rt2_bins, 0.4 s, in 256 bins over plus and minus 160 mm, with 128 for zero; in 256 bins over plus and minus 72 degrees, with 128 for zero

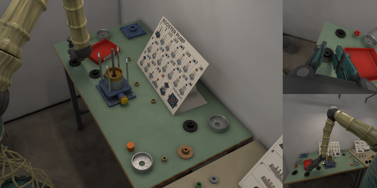R 715 30 78, 39 66 -64, 86 -51 0, 30. Base. Camera -225 -954 1112, 60 36 -71, 52 -86 0

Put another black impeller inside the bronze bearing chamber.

0 131 135 116 128 128 128 173 128 128 128
